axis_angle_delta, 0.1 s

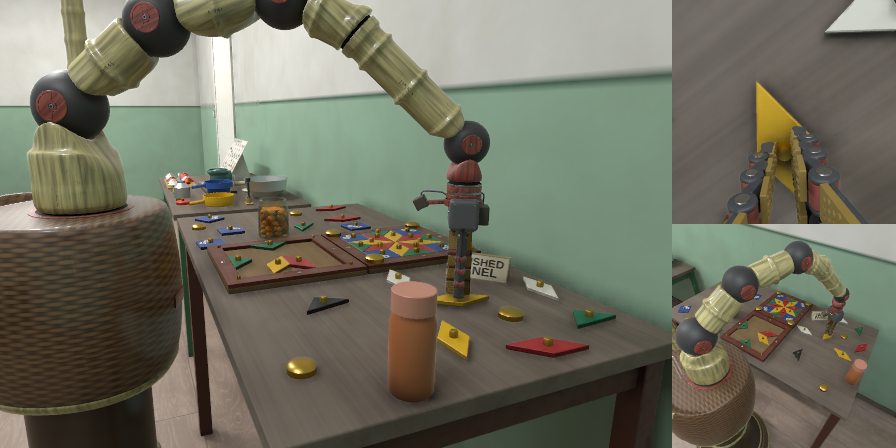R 761 -65 35, 0 -1 -100, 25 97 -1, 12. Base. Camera 465 -935 371, 6 97 -23, 100 -6 0

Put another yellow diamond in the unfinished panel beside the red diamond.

position: -0.5 0.5 2.6; rotation: -0.01 0.17 -0.99 0.5; gripper: 0.0
